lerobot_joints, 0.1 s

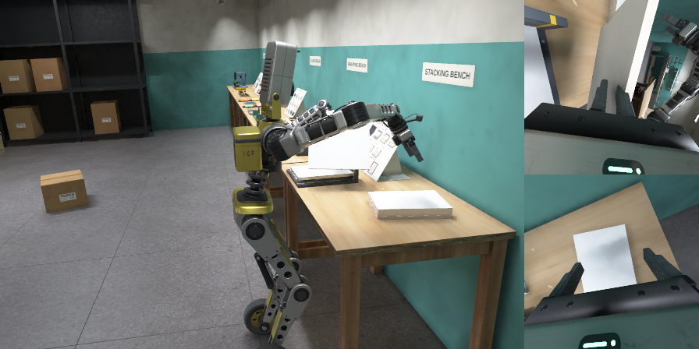R joints 119 27 -117 81 -92 70 -118, 606 -176 250, 49 -15 -86, -16 -98 8, 107. L joints 32 61 -4 105 117 -92 30, 407 258 262, 13 -80 -58, -14 -60 79, 16. Torso joints 404. Base. Camera -162 -1706 700, 9 95 -30, 99 -10 -4
{"right_j1.pos": 118.5, "right_j2.pos": 26.9, "right_j3.pos": -116.6, "right_j4.pos": 81.4, "right_j5.pos": -92.0, "right_j6.pos": 70.2, "right_j7.pos": -118.4, "right_grip.pos": 97, "left_j1.pos": 32.4, "left_j2.pos": 60.7, "left_j3.pos": -3.8, "left_j4.pos": 104.7, "left_j5.pos": 116.6, "left_j6.pos": -91.7, "left_j7.pos": 29.7, "left_grip.pos": 14, "t1.pos": 403.5, "forward.pos": 0.0, "left.pos": 0.0, "turn_left.pos": 0.0}

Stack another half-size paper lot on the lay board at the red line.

{"right_j1.pos": 118.6, "right_j2.pos": 26.9, "right_j3.pos": -116.6, "right_j4.pos": 81.4, "right_j5.pos": -91.9, "right_j6.pos": 70.3, "right_j7.pos": -118.5, "right_grip.pos": 97, "left_j1.pos": 16.2, "left_j2.pos": 65.7, "left_j3.pos": 11.8, "left_j4.pos": 104.5, "left_j5.pos": 123.0, "left_j6.pos": -94.9, "left_j7.pos": 23.2, "left_grip.pos": 0, "t1.pos": 402.6, "forward.pos": 0.0, "left.pos": 0.0, "turn_left.pos": 0.0}
